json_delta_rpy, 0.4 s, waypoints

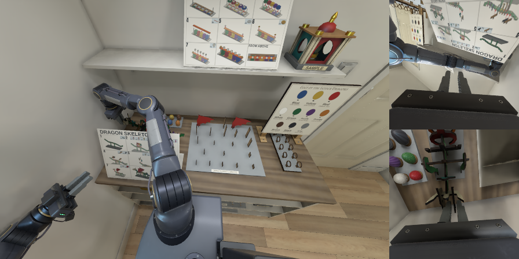R 485 -626 157, 0 -1 -100, 11 99 -1, 13. L 398 -231 271, -56 -82 14, 82 -57 -8, 18. Base. Head -86 49. Camera -21 -80 761, 5 -65 -76, -100 -7 0

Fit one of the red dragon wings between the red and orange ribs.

{"right": {"position": {"x": -24.1, "y": -4.3, "z": 63.0}, "rotation": {"roll": -2.2, "pitch": -0.9, "yaw": -1.0}}, "left": {"position": {"x": 0.2, "y": 0.3, "z": 0.0}}, "base": {"forward": -0.1, "left": 0.0, "turn_left": 0.0}, "head": {"pan": 0.1, "tilt": 0.0}}
